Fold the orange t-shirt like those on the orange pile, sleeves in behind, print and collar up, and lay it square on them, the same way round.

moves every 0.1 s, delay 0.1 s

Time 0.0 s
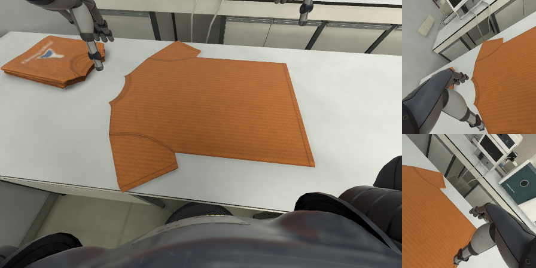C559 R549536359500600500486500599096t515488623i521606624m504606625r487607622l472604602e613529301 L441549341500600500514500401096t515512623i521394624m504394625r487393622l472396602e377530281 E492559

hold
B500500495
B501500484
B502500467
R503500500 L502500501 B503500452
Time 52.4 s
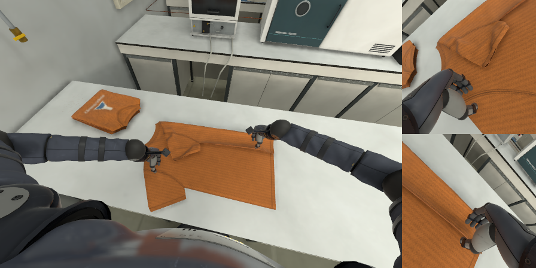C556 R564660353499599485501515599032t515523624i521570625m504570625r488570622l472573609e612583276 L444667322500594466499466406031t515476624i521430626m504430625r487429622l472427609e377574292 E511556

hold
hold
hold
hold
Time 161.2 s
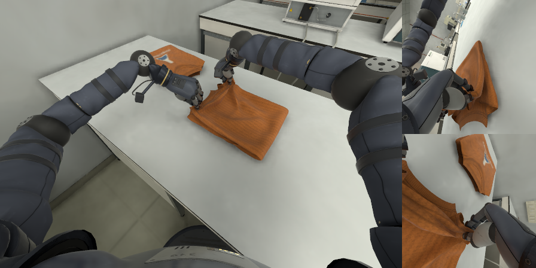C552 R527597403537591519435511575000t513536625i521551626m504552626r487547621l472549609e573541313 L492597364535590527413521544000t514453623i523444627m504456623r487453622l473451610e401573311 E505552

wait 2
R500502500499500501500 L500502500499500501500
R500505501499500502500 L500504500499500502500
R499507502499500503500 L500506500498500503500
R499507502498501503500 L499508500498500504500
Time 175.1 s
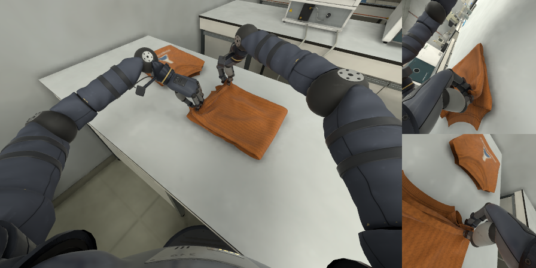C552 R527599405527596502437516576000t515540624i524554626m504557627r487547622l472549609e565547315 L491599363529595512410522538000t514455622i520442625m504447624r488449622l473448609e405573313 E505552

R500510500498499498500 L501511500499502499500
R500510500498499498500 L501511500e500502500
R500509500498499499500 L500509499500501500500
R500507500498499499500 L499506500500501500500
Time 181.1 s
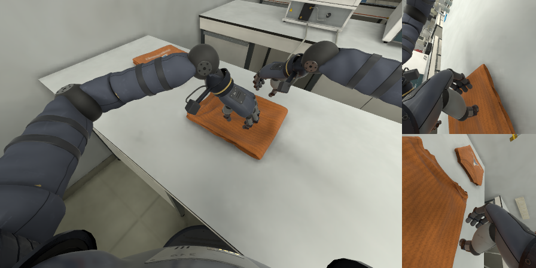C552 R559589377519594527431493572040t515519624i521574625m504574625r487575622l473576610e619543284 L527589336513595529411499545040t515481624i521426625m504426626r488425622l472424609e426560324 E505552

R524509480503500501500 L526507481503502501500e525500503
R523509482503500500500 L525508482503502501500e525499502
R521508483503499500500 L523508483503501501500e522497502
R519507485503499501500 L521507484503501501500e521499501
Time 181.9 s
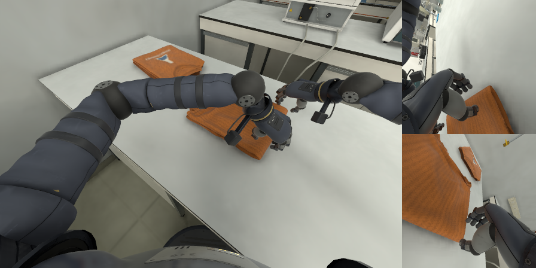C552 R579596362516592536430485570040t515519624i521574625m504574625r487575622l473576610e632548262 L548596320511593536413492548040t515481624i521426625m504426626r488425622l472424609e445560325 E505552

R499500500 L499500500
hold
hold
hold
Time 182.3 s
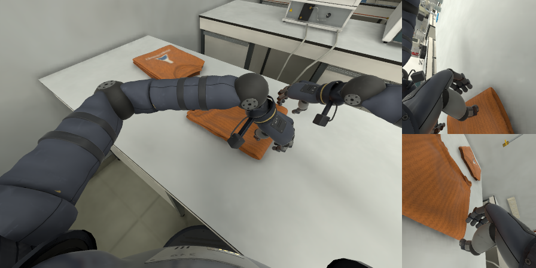C552 R580596362516592537430484570040t515519624i521574625m504574625r487575622l473576610e632548261 L549596320511592537412492548040t515481624i521426625m504426626r488425622l472424609e446560325 E505552

R500505500 L500506499500501500500
R499511500 L500512500
R499514501 L499514500
R499513501 L499513500
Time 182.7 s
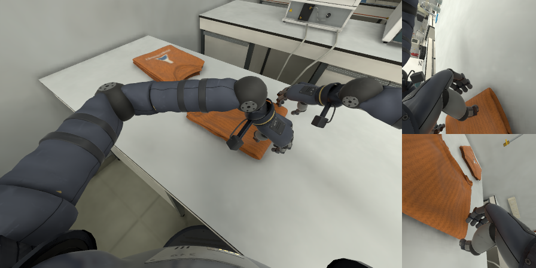C552 R580598362516592537430484570040t515519624i521574625m504574625r487575622l473576610e632549262 L549598320511592537413492548040t515481624i521426625m504426626r488425622l472424609e446561325 E505552

R500512500 L500512499
R500511500 L500510500
R500509500 L500509500
R499508500 L499509500
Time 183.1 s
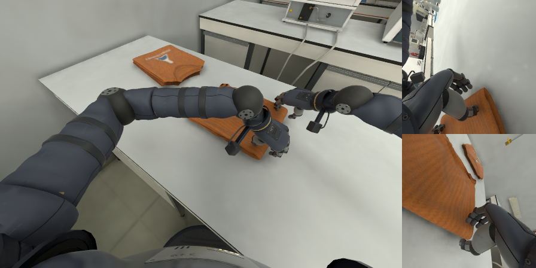C552 R579604362516592537430484570040t515519624i521574625m504574625r487575622l473576610e632550262 L549603320511592537413492548040t515481624i521426625m504426626r488425622l472424609e446564325 E505552

R499507500 L499508500
R500506501 L500506500
R500505500 L500504500
R500503500 L500503500
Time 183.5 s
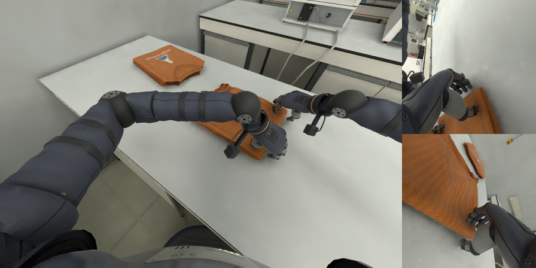C552 R579607362516592537430484570040t515519624i521574625m504574625r487575622l473576610e631551263 L549607320511592537413491548040t515481624i521426625m504426626r488425622l472424609e445566324 E505552

hold
R500501500
Lt500499500
hold
Ri500500501
R500501500 L500501500
R500502501 Lt501500500
Ri500501500
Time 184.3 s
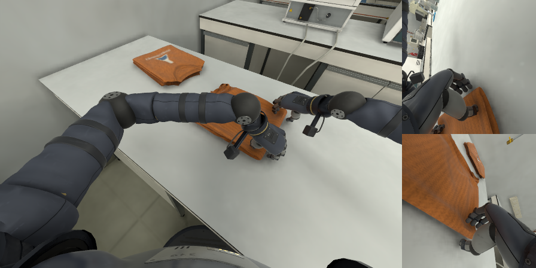C552 R579608362516592537430484570040t515519624i521574625m504574625r487575622l473576610e631552263 L549608320511592537413491548040t515480624i521426625m504426626r488425622l472424609e445567324 E505552

L500501501
L500502501
hold
R501503501t500501500
L500502501
Ri501501500
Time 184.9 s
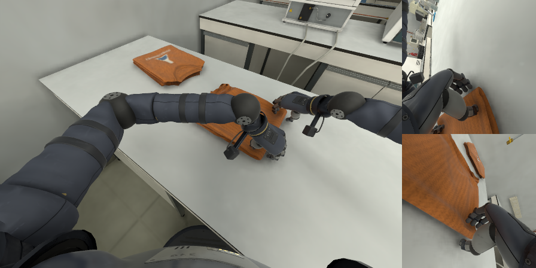C552 R579608363516591537430484570039t515519624i521574626m504574625r487575622l473576610e632552263 L549608320511592537413492548040t515480624i521426625m504426626r488425622l472424609e445567324 E505552

hold
R500502501t501500500
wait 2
Ri500501500
Rt500505500i500495500m500496500r500495500l500496500 Lt500495500i500504500m500506500r500505500l500505500
R499502502 L498501502
R498502503m500496500r500495500 L497501503t500495500i500505500m500506500r500505500l500505500
R498503503t500504500i500495500m500496500r500494500l500496500 L497501503t500495500i500504500m500506500r500505500l500505500
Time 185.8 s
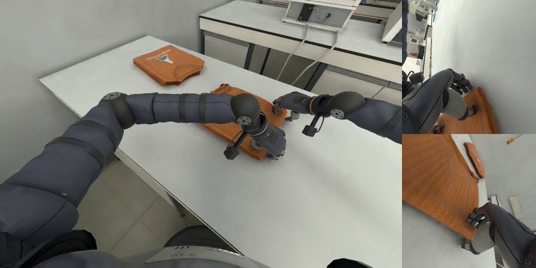C552 R579608363516591537430484570034t515523624i521572625m504572625r487571622l473573610e631552263 L549608320511592537413492548034t515478624i521429625m504430626r488429622l472427609e445567324 E505552

R498503502i500495500m500496500r500494500l500496500 L498501502t500496500i500504500m500506499r500505500l500505500
R498502502t500504500i500495500m500496500r500494500l500495500 L498502502t500496500i500505500m500506499r500505500l500505500
R498503503t500504500i500495500m500496500r500494500l500495500 L498502502t501495500i500505500m500506500r500505500l501506500
R498503503t500504500i500495500m500496500r500494500l500494500 L497502503t501495500i500505500m500505500r500505500l501506500
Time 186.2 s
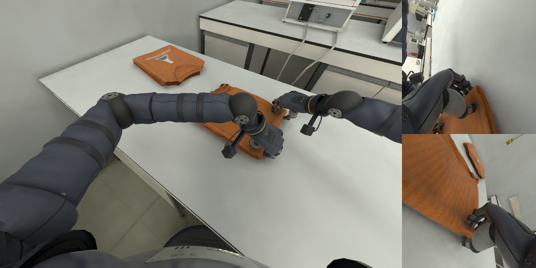C552 R578608364516591537430484570025t515526624i521567625m504567625r487564622l472569610e631552265 L548608321511592537413492548024t514474624i521433625m504436625r488435622l472433609e444567324 E505552

R499503503t500504500i500495500m500496500r500494500l500494500 L497502503t501495500i500505500m500505500r500505500l500506500
R499504503t500505500i500495500m500496500r500494500l500494500 L498502502t501495500i500505500m500506500r500505500l500505500
R499504503t500506500i500494500m500495500r500494500l500494500 L498502502t501495500i500505500m500505500r500505500l500505500
R499503503t500507499i500494499m500495500r500494500l500494500 L497502503t501494500i500506500m500506500r500505500l500506500
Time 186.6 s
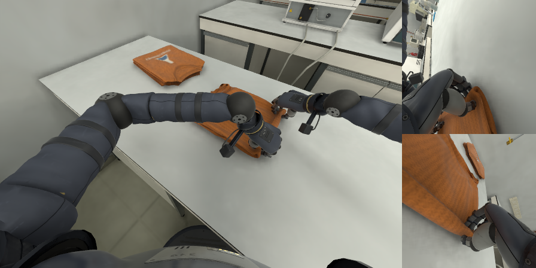C552 R577607365516591537430484569019t515528625i521562626m504563625r487557622l472562610e631552266 L547608322511592537413491548014t514469625i521439626m504442626r488441622l472440609e443567325 E505552

R499503503t500508499i500493499m500495500r500494499l500494500 L497503503t501493500i500506500m500507499r500505500l500506500
R498504503t501504499i500498499m500495500r500494499l500494500 L497503503t501492499i500507499m500507499r500505500l500506500
R498503503t501503499m500495500r500495500l501494500 L497503503t501496499i500508499m500508498r500505500l500506500
Rm500494500l501495499 Li500509499m501503499r500505500
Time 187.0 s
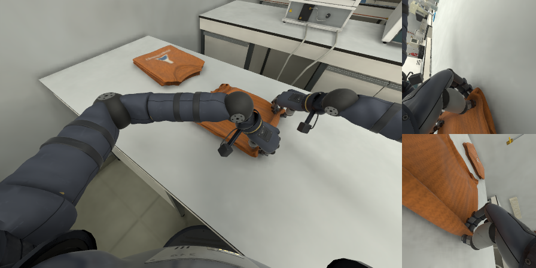C552 R576607366516591537430484570013t514530625i521558626m504558626r487550622l472554610e630552267 L545608322512592537413492548008t513468626i521443626m503446627r488447622l472447610e442567325 E505552

Rm500494499 L499504503t503488497i499506498m501505497r500505500
Ri501500500m500493499 L499503502t504473491i499512495m501508496
Rm500493499 Lt506460483i498517491m501512494
Rt500506499m500495499r500502500l500501500 L499503502t507457479i498518490m501513493
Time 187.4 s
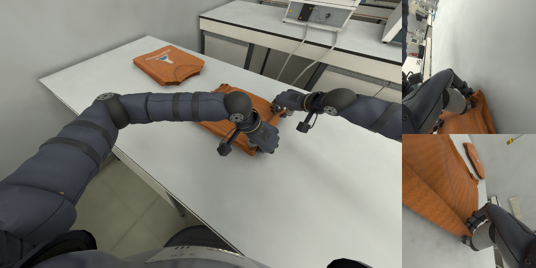C552 R576607366516591537430484570012t515528625i521558625m504553626r487547622l473549609e630552267 L545608323512592537413492548004t512468625i521449626m504448626r488452622l472451609e441567325 E505552

Rt501519495i500494498m501495497l500502500 Li498518490m502513493r500501499
Rt503533488i499487495m501492495
Rt505541481i499481492m501489493
Ri499483493 Lt507461480i499521490
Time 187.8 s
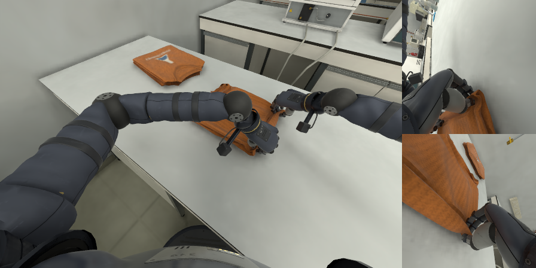C552 R576607366516591537430484570005t514534624i521556624m504552626r487549622l473551609e630552267 L545608323512592537413492548002t513464625i520447626m504448626r487453622l472451609e441567324 E505552

hold
R500503501t505536482m504487494r500499500l500499500
Rt505537482i498483493r500498500l500498500
R500502501
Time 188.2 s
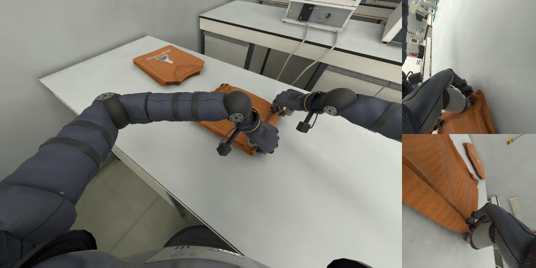C552 R576607366516591537430484570003t514535624i522555624m501552626r487549622l473551609e630552267 L545608323512592537413492548002t513464625i520447626m505447627r487452622l472451609e441567324 E505552

R499499501 L499499501
R499496501t503537482 L499496501499500501500
R498492502 L498492502
R498489502m496485493 L498489502
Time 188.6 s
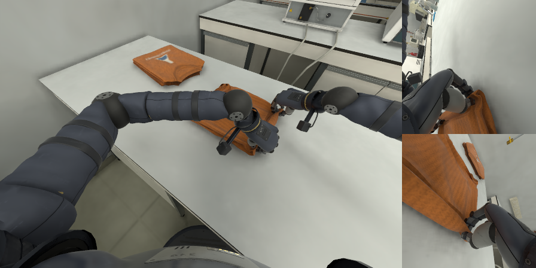C552 R576606366516592537430484570003t517535624i525553624m509553627r487547622l473549609e630552267 L545607323511592537413491548001t513463625i520447626m506447627r487452622l472451609e441567324 E505552

R498487502 L498487501
R498486502 L498486501
R498485502 L498485501
R498485501 L499485501
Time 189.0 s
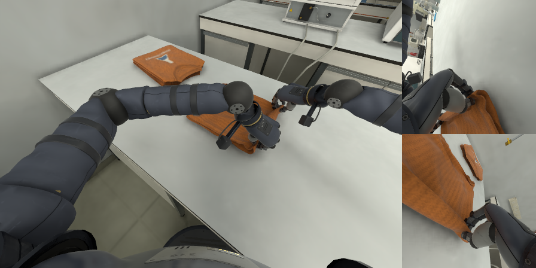C552 R575601366516592537430484570003t517536624i525553625m510554628r487547622l473549609e630550268 L544602323511593536413491548001t513463625i520447626m506447627r487453622l472451609e441564325 E505552

R497485501 L498485501
R498485502 L498485502
R498485502499500500500 L498486502
R498486502 L498487501
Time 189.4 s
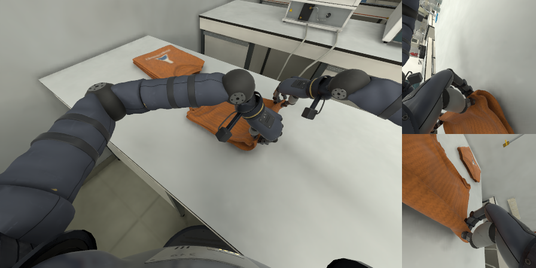C552 R574595367516592537430484570002t517536624i525553625m509554628r487547622l473549609e629548268 L543596324511593536413491549001t513463625i520447626m506447627r487453622l472451609e440561325 E505552

R498487501 L498487501
R498489501 L498488501
R498490501 L499490501
R499492501 L499493501
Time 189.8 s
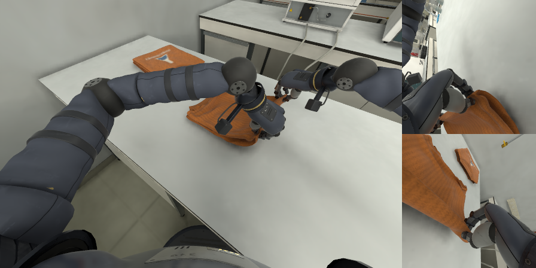C552 R573590367516592536430485570002t517536624i525553625m509554628r487547622l473549609e629547269 L542591324511593536413491549001t513463625i520447626m506447627r487453622l472451609e440558326 E505552

L499496500
hold
hold
hold
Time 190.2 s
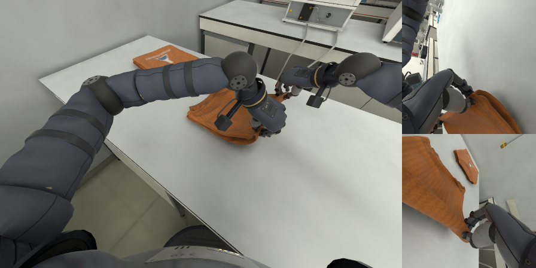C552 R573587368516592536430485570002t517536624i525553625m509554628r487547622l473549609e629546269 L542588325511593536413491548001t513463625i520447626m506447627r487453622l472451609e440557326 E505552

L500500500
R499497500 L500497500
R498493501 L498493501499500498500
R497489502501501499500 L496489502499499496500
R496486503e498491503 L495487503499499496500
R495484503501501499500 L495484503499499495500
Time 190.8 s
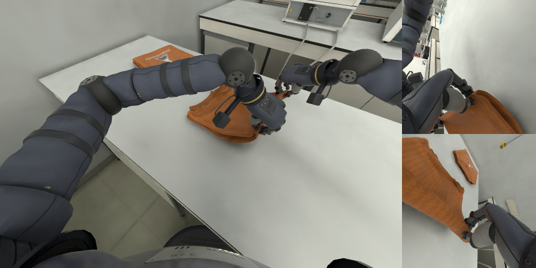C552 R572585368517592536430485570002t517536624i525553625m509554628r487547622l473549609e628545270 L541586325513593535412494548001t513463625i520447626m506447627r487453622l472451609e438557326 E505552

R496483503501501499500 L495482504499499494500
R495482503501501499500 L495482504498499494500
R495481503501501499500 L495481504498500494500
R495481504501501499500 L494481504498500494500e489496499
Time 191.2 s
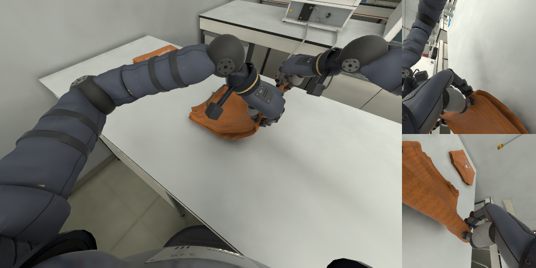C552 R570578370518591538431485571002t517536624i525553625m510554628r487547622l473549609e627542272 L540578327520592534412502547001t513463625i520447626m506447627r487453622l472451609e434556325 E505552

R495481504501501499500 L494481503498499494500
R495482503501501499500 L495482503499499494500
R496484502 L495484503499499495500
R496486502501501499500 L496486503499499496500
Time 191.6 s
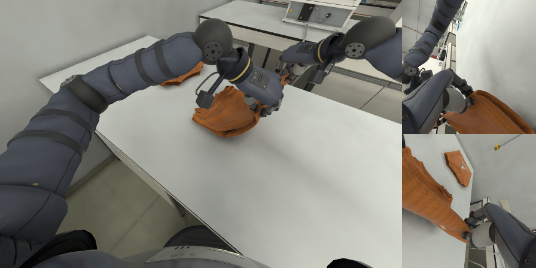C552 R569571371520590539432484572002t517536624i525553625m510554628r487547622l473549609e625539274 L538571328527591532412510546001t513463625i520447626m506447627r487453622l472451609e430556325 E505552

R496488502 L497487503499499496500
R497491502 L497491502499500497500
hold
R500499500
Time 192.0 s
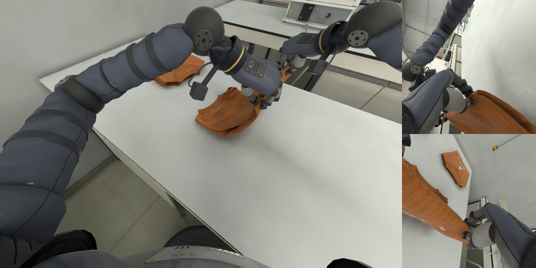C552 R567565372521589539433484572002t517536624i525553625m510554628r487547622l473549609e624537276 L536565330533589531412517545001t513463625i520447626m506447627r487453622l472451609e428556324 E505552

hold
hold
hold
R500499500 L500499500
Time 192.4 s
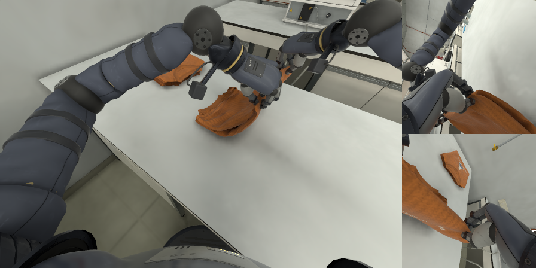C552 R567565372521589539433484572002t517536624i525553625m510554628r487547622l473549609e624537276 L536565330533589530412517545001t513463625i520447626m506447627r487453622l472451609e428556324 E505552

R500496500e500494499 L500496500
R500491500e500490499 L500491499e499490500
R500486499e500486500 L500485499e499485500
R500481499e500482500 L499481499e500481500
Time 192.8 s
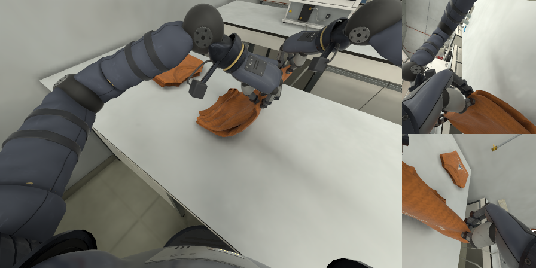C552 R567564372521589539433484572002t517536624i525553625m510554628r487547622l473549609e624537276 L536564330533589530412517545001t513463625i520447626m506447627r487453622l472451609e428556324 E505552

R500476499e500479500 L500477500e500479500
R499473500e499477500 L500473500e501476500
R499478500e500480500 L500478500e501480500
R500480500e500481500 L500480499e500481500
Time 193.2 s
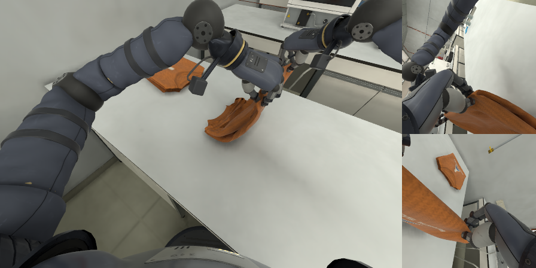C552 R567562372521589539433484572002t517536624i525553625m510554628r487547622l473549609e624536276 L536563330533589530412517545001t513463625i520447626m506447627r487453622l472451609e428554325 E505552

R500482500e500481500 L500481499e499481500
R500481500e500482500 L500482499e499482500
R500482499e500483500 L499482500e499483500
R500483499e501483500 L499483500e499484500
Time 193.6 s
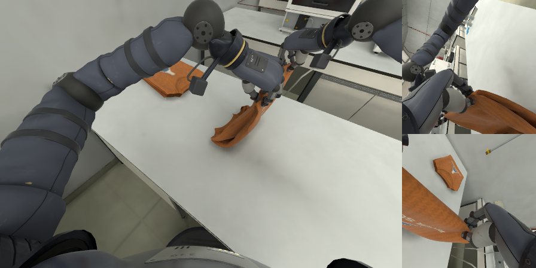C552 R567562372521589539433484572002t517536624i525553625m510554628r487547622l473549609e623537276 L536563330533589530412517545001t513463625i520447626m506447627r487453622l472451609e428555325 E505552

R500481500e500481500 L500481500e499481500
R500480500e500481500 L500481499e500481500
R499481500e500481500 L500481500e500482500
R499482499e500481500 L500481500e500482500
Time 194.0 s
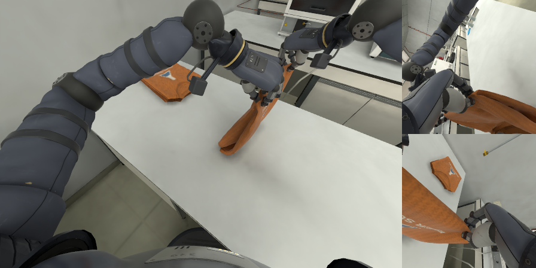C552 R567562372521589539433484572002t517536624i525553625m510554628r487547622l473549609e624537276 L536563330533589530412517545001t513463625i520447626m506447627r487453622l472451609e428555325 E505552

R500481500e500481500 L500481500e499481500
R500480500e500481500 L499480499e499481500
R500481500e500481500 L499481499e499481500
R500481499e500481500 L500481499e500482500
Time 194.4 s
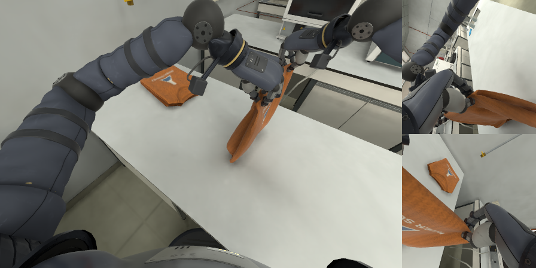C552 R567562372521589539433484572002t517536624i525553625m510554628r487547622l473549609e623537276 L536563330533589530412517545001t513463625i520447626m506447627r487453622l472451609e428555325 E505552

R500481499e501481500 L500481500e500481500
R500479500e500479500 L500479500e500479500
R500480500e500479500 L500480500e499480500
R499479500e500480500 L499480499e499480500
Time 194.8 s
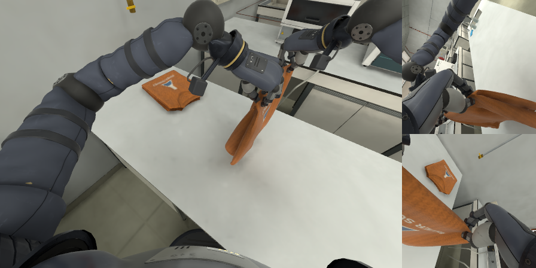C552 R567563372521589539433484572002t517536624i525553625m510554628r487547622l473549609e624537276 L536563330533589530412517545001t513463625i520447626m506447627r487453622l472451609e428555325 E505552

R499480499e500481500 L499481499e499481500
R500483499e501482499 L500484500e499483500
R500489500e501485499 L500489500e499487500
hold
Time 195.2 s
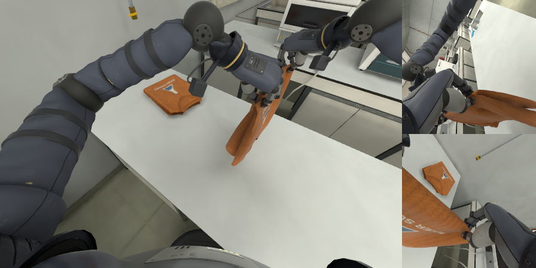C552 R567563372521589539433484572002t517536624i525553625m510554628r487547622l473549609e624536276 L536564330533589530412517545001t513463625i520447626m506447627r487453622l472451609e428555325 E505552

hold
L500499500
hold
hold
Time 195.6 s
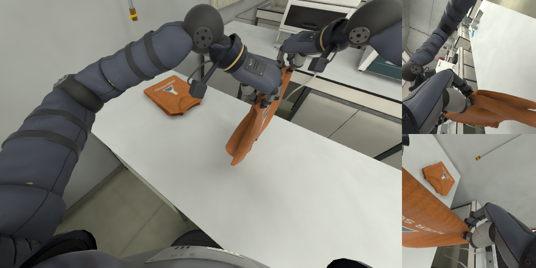C552 R567564372521589539433485572002t517536624i525553625m510554628r487547622l473549609e624536276 L536564330533589530412517545001t513463625i520447626m506447627r487453622l472451609e428555324 E505552

hold
hold
hold
hold
hold
hold
R500499499
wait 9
B500500496
B500500491
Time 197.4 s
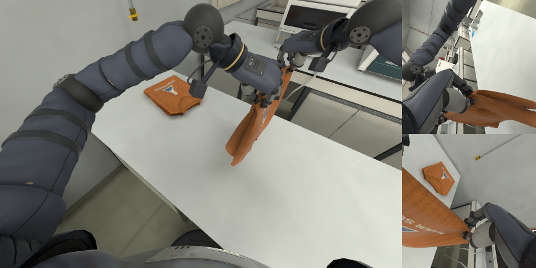C552 R567564372521589539433484572002t517536624i525553625m510554628r487547622l473549609e624536276 L536564330533589530412517545001t513463625i520447626m506447627r487453622l472451609e428555325 E505552

B499500484
B499500478
B499500472
B498500467
